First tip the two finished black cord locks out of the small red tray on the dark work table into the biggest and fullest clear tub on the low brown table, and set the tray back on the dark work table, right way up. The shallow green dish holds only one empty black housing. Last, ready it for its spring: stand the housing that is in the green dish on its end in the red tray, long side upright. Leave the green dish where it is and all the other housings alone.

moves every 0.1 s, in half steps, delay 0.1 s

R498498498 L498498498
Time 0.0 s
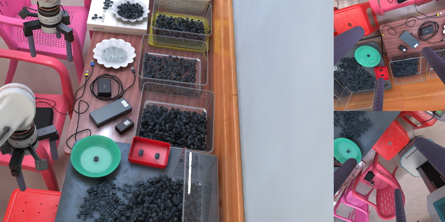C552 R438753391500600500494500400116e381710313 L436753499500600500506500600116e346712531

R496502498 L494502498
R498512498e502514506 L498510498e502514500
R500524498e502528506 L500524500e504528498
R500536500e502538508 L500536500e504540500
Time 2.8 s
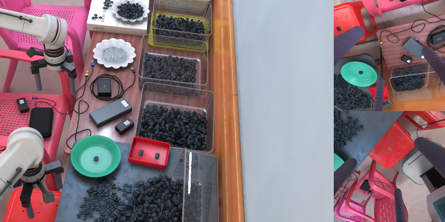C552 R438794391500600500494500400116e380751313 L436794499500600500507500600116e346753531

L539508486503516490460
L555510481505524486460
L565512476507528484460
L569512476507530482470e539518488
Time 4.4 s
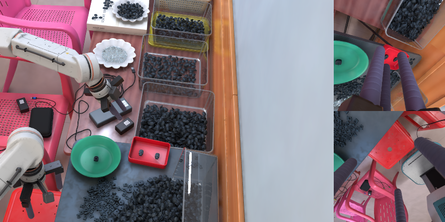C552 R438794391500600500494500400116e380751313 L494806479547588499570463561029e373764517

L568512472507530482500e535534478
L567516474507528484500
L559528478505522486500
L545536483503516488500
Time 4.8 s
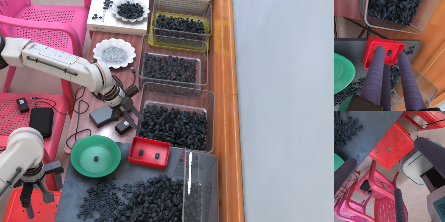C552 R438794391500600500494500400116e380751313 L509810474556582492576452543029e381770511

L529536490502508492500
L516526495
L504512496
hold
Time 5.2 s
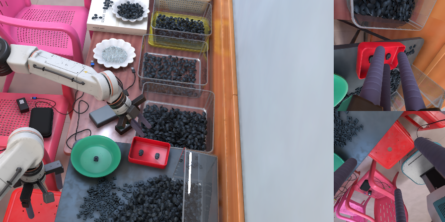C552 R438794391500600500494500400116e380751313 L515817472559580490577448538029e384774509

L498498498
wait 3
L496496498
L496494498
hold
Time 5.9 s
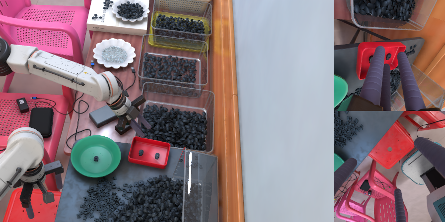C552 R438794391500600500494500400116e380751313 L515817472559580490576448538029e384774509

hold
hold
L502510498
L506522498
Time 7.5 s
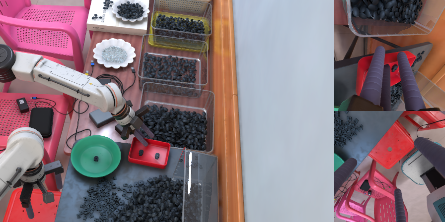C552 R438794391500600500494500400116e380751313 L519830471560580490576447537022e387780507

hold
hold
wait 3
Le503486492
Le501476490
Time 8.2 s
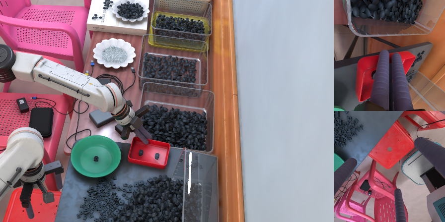C552 R438794391500600500494500400116e380751313 L519830471560580490576447537009e387779506

Le503476488
Le503474486
Le503476486
L498496498e503478486
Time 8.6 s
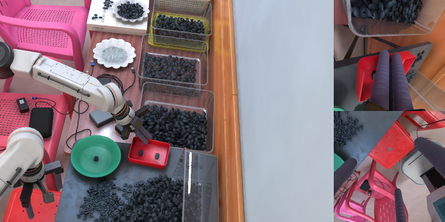C552 R438794391500600500494500400116e380751313 L519830471560580490576447537009e387772504

Le503478484
Le503476482
Le503480484
Le503482484
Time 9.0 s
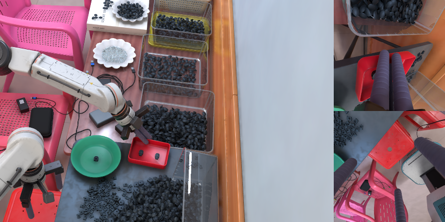C552 R438794391500600500494500400116e380751313 L519830471560580490576447537009e386768502

Le505482482
Le503480480
Le503482480
Le505484480
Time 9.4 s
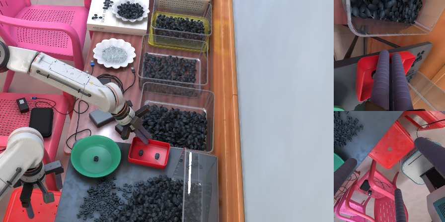C552 R438794391500600500494500400116e380751313 L519830471560579490576447537009e386763498

Le505486480
L498498498e505486478
Le505488478
Le505488478
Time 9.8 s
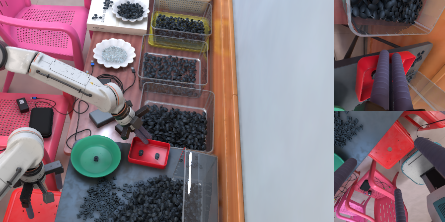C552 R438794391500600500494500400116e380751313 L519830471560580490576447537009e386757493

Le505488478
Le505490478
Le505492478
Le505492480
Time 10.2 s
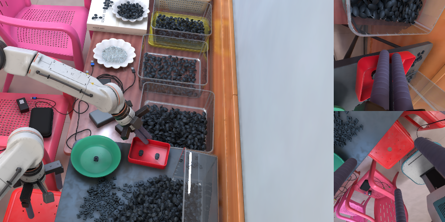C552 R438794391500600500494500400116e380751313 L519830471560580490576447537009e386754489

Le505492478
Le505494478
Le505496478
Le505496478
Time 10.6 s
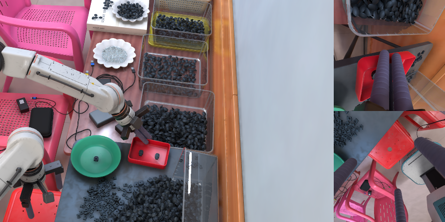C552 R438794391500600500494500400116e380751313 L519830471560580490576447537009e387751483

Le507496478
Le507498480
Le507498480
Le507500478
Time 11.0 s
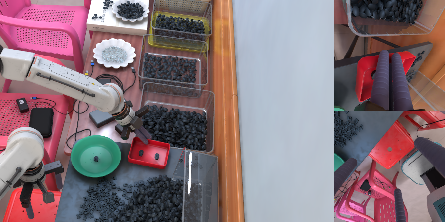C552 R438794391500600500494500400116e380751313 L519830471560580490576447537009e387750480

Le507500478
L498494498
L498486498
L496474504502500502500
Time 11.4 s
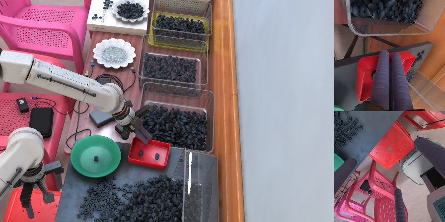C552 R438794391500600500494500400116e380751313 L519830471560580490576447537009e387748476

L497460510506504502500
L495450518512508503500
L494446532518514507500
L495446544525518509500e508508496
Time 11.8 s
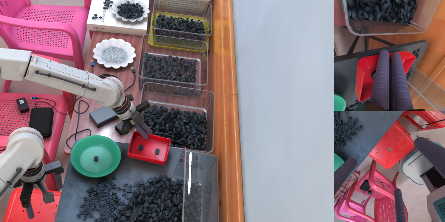C552 R437794391500600500494500400116e380751313 L518821474557582493579447530009e386746476

L495450552529520508500
L497452554531520508500
L500456560532520506500
L502462562532520504500
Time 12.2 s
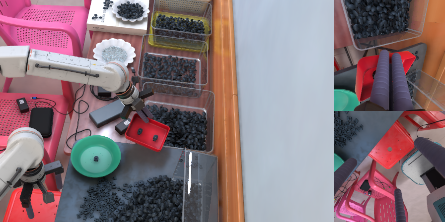C552 R438794391500600500494500400116e380751313 L518810486552586503585448506009e387749475

L502468560530520504500
L504470558532520502500
L505472556532520500500
L507476554532520500500
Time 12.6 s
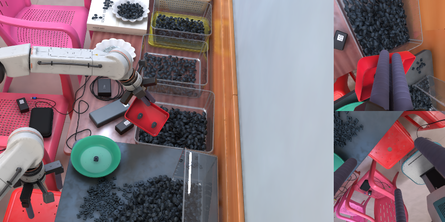C552 R438794391500600500494500400116e380751313 L519805498551585514586452483009e389751476

L511480551532520498500
L513486547532520496500
L513490543532520494500
L513494541532522494500
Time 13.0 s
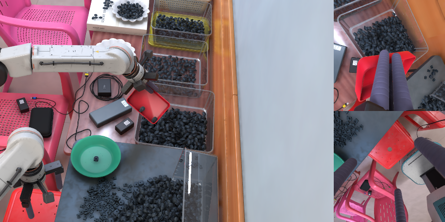C552 R438794391500600500494500400116e380751313 L522801512555579527580459456009e390753478

L512496539532522494500
L514498539530520492500
L516498537529520488500
L516500533529520488500
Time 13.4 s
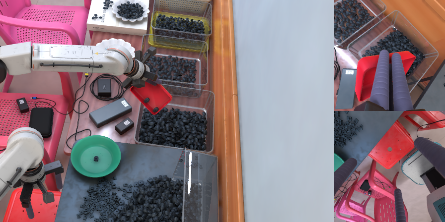C552 R438794391500600500494500400116e380751313 L526801521564569534569468435009e388751479

L516502527529520488500
L515504521529520486500
L515506511529522486500
L512504503527522484500
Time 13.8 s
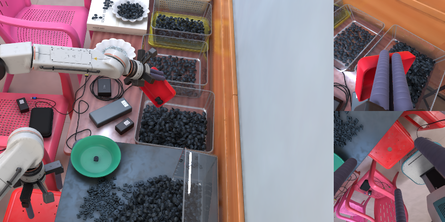C552 R438794391500600500494500400116e380751313 L530802526574556537557478421009e388750480

L510506497527520482500
L506508494527520482500
L501510490525520482500
L493512490521518483500
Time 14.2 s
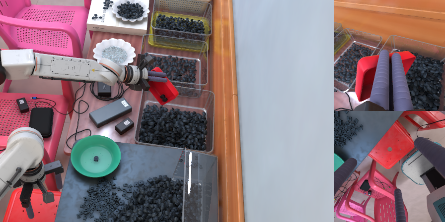C552 R438794391500600500494500400116e380751313 L532805527587536533539492408009e390751468

L487512487521518481500e528540430
L483512485521518481500e524544440
L479512485521520479500
L477512481521520477500
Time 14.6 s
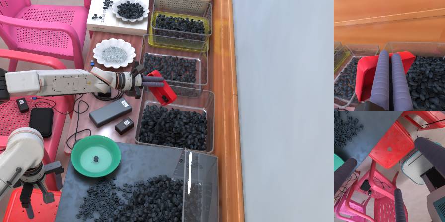C552 R438794391500600500494500400116e380751313 L529808524595520525525502403009e395759454

L475514482520520475500
L473510482520520475500
L471508486520520473500
L469510490518522473500e524586495
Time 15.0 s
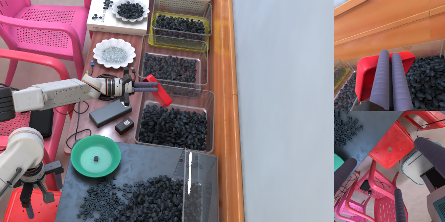C552 R438794391500600500494500400116e380751313 L524811520599499511511515402009e399770449

L471512492516522473500e524602499
L473512490514520475500e518598505
L478508495511514479500e510580507
L484504495507510486500e507556512
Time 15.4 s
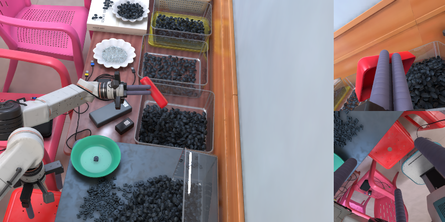C552 R438794391500600500494500400116e380751313 L518814519598481495500526403009e403789448

L492502496504506492500e503532510
hold
L498498500
hold
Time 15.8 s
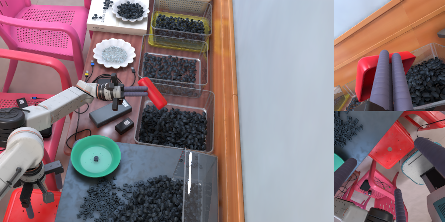C552 R438794391500600500494500400116e381751313 L517815519597476491498528404009e403793449

hold
hold
hold
hold
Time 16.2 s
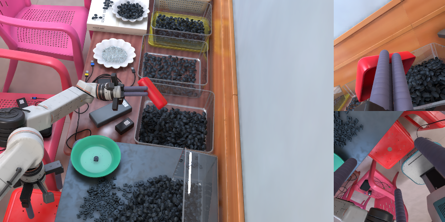C552 R438794391500600500494500400116e381751313 L517815519597476491498528404009e403793449

hold
hold
hold
hold
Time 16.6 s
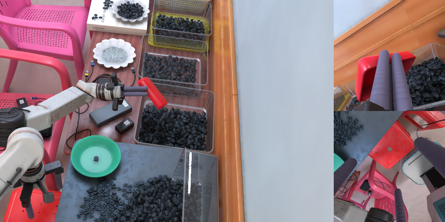C552 R438794391500600500494500400116e381751313 L517815519597476491498528404009e403793449

hold
hold
hold
hold
hold
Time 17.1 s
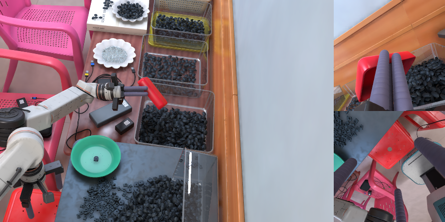C552 R438794391500600500494500400116e381751313 L517815519597476491498528404009e403793449

hold
hold
hold
hold
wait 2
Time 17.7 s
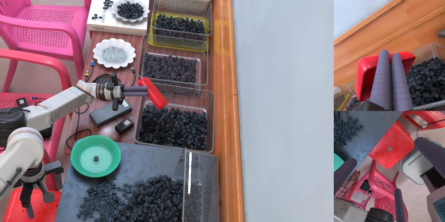C552 R438794391500600500494500400116e381751313 L517815519597476491498528404009e403793449

hold
hold
hold
hold
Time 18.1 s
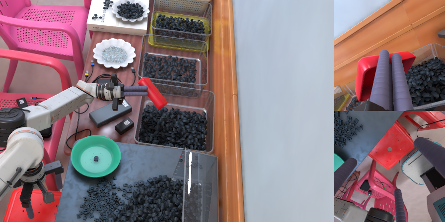C552 R438794391500600500494500400116e381751313 L517815519597476491498528404009e403793449

hold
hold
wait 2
L502494498498496502500
L508492500494494506500
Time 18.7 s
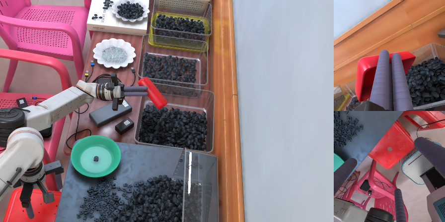C552 R438794391500600500494500400116e381751313 L517815519597476491498528404009e403792449

L516486501491490515500
L520486505489484521500
L524482503486480525500
L524484505484480525500
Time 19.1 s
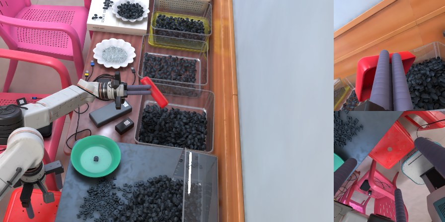C552 R438794391500600500494500400116e381751313 L520813519599485500503522402009e402785446

L525486510484480525500
L525488512482480525500
L523484515481478523500
L519482515479478523500
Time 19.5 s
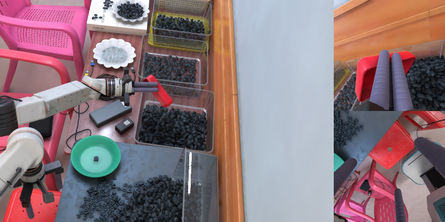C552 R438794391500600500494500400116e381751313 L526811522599505515515510402009e400772445

L519480515479480523500
L517478515479480521500
L509482511481484517500
L504488506485488513500
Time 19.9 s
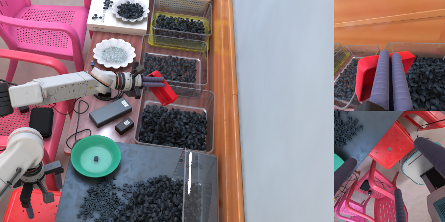C552 R438794391500600500494500400116e381751313 L531807525593525528530498405009e396760453

L502492502487488513500
L500490502489488511500
L496486502488490507500
L494488500488492507500
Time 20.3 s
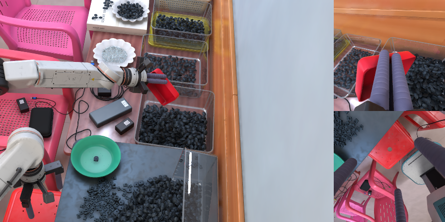C552 R438794391500600500494500400116e381751313 L533805527587536534539491409009e391752467

L494488498488492507500
L492488498489492509500
L490490499483488511500
L484490497475482514500
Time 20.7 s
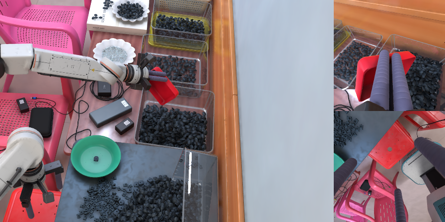C552 R438794391500600500494500400116e381751313 L532803527582544536546486412009e387750482

L481492489473480514500
L481490481473480514500
L480492473473480512500
L478494469473480510500
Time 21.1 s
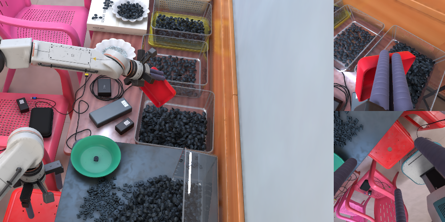C552 R438794391500600500494500400116e381751313 L529801525572559537560475424009e386752487

L478494463473480510500
L477494459473480510500
L477496459472478508500
L479498457472478506500
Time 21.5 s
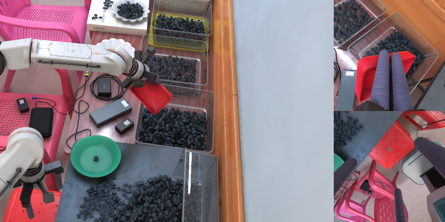C552 R438794391500600500494500400116e381751313 L524800518561572533573465441009e387753485

L479500457472478504500
L479502455470478504500
L481506453470480502500
L483512451472480500500
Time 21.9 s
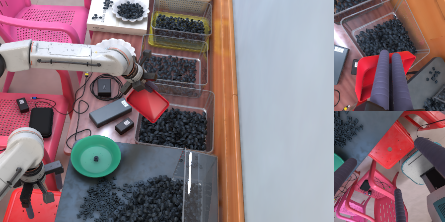C552 R438794391500600500494500400116e381751313 L520801507553581525583456466009e388752482

L483516449472478500500
L485518447470478500500
L489522445470480498500
L490524442472480496500
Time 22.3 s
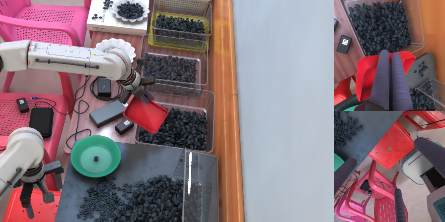C552 R438794391500600500494500400116e381751313 L517805498550585516586451488009e387750481

L490526440472478496500
L492528438472478494500
L494532442471480492500
L495540444473480492500
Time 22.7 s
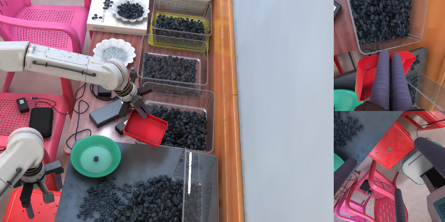C552 R438794391500600500494500400116e381751313 L516811485552585506584448514009e385746481

L497544448473480490500
L499544452475480490500
L500542464481484491500
L498540474488490495500
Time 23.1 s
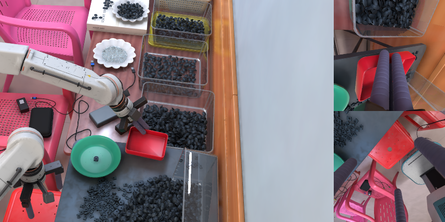C552 R438794391500600500494500400116e381751313 L516821474558582498576447537009e384744479

L497534488492496497500
L498524496
L498512498500500500500
L498504498500500500513
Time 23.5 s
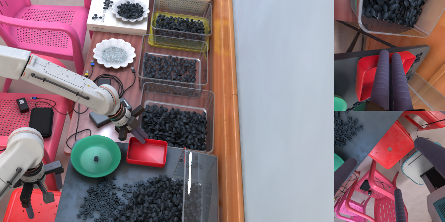C552 R438794391500600500494500400116e381751313 L516829471560580495573447544009e385745479

hold
hold
hold
hold
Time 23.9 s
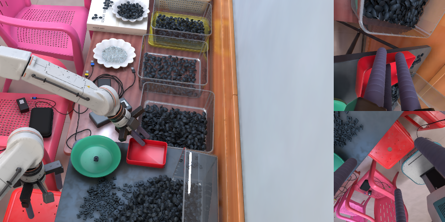C552 R438794391500600500494500400116e381751313 L516830471560580495573448544022e385746479

hold
hold
hold
hold
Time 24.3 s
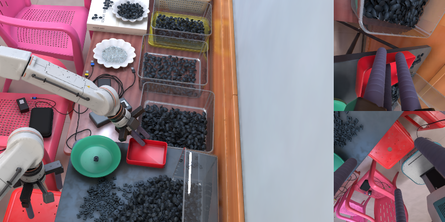C552 R438794391500600500494500400116e381751313 L516830471560580495573448544022e385746479

L496482496502500506510
L492468495503502510500
L485458491511514513500
L475456490519528515500
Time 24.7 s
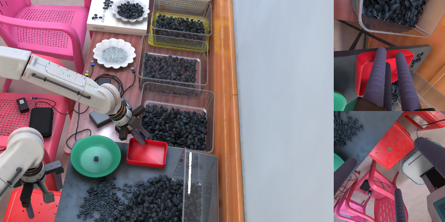C552 R438794391500600500494500400116e381751313 L515827470557582495575450543029e385745478

L465460482527544516500
L457466481531554516500
L450476477531560516500
L444482473529560516500
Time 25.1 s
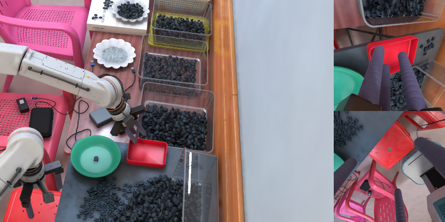C552 R438794391500600500494500400116e381751313 L507818466544590496590456502032e382742480

L442486472527560516500
L440492470525562516500
L438500470523564517500
L438504470521564517500
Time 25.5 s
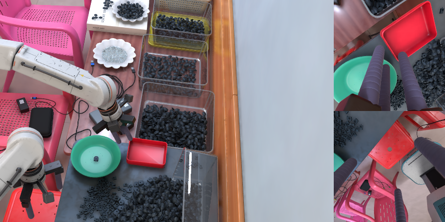C552 R437794391500600500494500400116e381751313 L496816461533594497585469458032e380740482

L440508472517562517500
L444510473515564519500
L448514475513564519500
L454518477511564517500
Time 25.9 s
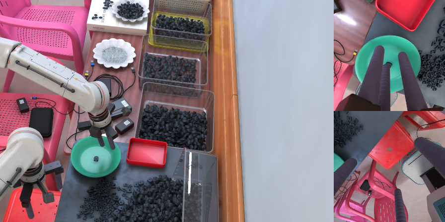C552 R437794391500600500494500400116e381751313 L483818455519598498556487418032e378739485

L461522482509566517500
L469524486507564518500
L481522491505554516500
L490516497503542512500
